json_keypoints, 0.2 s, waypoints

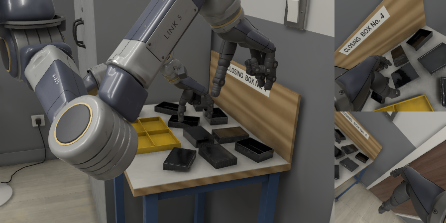R 415 -423 298, 0 0 -100, 100 0 0, 96, tips 15 -12 123, 23 106 124, 6 106 125, -10 40 67, -21 39 61. L 563 -45 74, 0 0 -100, -99 11 0, 79, tips 15 0 124, 24 -94 125, 6 -94 125, -10 -40 66, -21 -39 60. Base. Camera -38 -952 514, 45 81 -37, 88 -48 1
{"right": {"points": [415.6, -423.4, 418.4, 357.3, -423.1, 298.5, 473.3, -423.1, 298.2], "thumb": [15.1, -12.3, 123.0], "index": [23.3, 105.5, 124.3], "middle": [5.9, 106.3, 125.3], "ring": [-9.8, 39.6, 66.6], "little": [-21.1, 39.0, 60.6]}, "left": {"points": [563.3, -44.2, 194.0, 514.3, -39.4, 73.9, 612.7, -49.8, 74.1], "thumb": [15.3, 0.1, 124.2], "index": [23.9, -93.8, 125.4], "middle": [6.1, -93.8, 125.3], "ring": [-9.9, -40.2, 65.8], "little": [-21.5, -39.4, 59.7]}, "base": [0.0, 0.0, 0.000]}

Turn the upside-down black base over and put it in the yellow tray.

{"right": {"points": [415.6, -423.3, 418.4, 357.3, -423.0, 298.6, 473.3, -422.9, 298.3], "thumb": [14.9, -12.0, 123.1], "index": [23.3, 105.6, 124.3], "middle": [5.5, 106.3, 125.3], "ring": [-9.8, 40.6, 65.8], "little": [-20.8, 38.8, 60.3]}, "left": {"points": [562.6, -41.4, 177.5, 513.5, -36.6, 57.5, 611.8, -47.0, 57.6], "thumb": [15.4, 0.3, 124.2], "middle": [6.1, -94.0, 125.3], "ring": [-9.9, -40.2, 65.5], "little": [-21.1, -39.6, 59.9]}}
